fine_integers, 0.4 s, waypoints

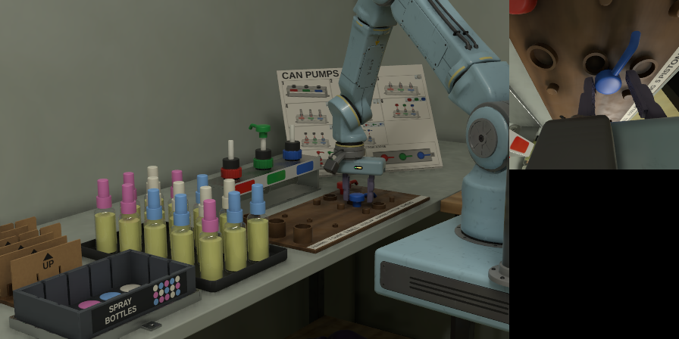R 520 -166 812, 1 0 -100, -91 -42 0, 42. Base. Camera -595 1309 1298, 67 -71 -22, -73 -69 -2
51965,-16578,81242,26464,-16914,122,4191,0,0,0

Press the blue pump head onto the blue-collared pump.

51931,-16559,81174,26464,-16914,131,2691,5,7,0
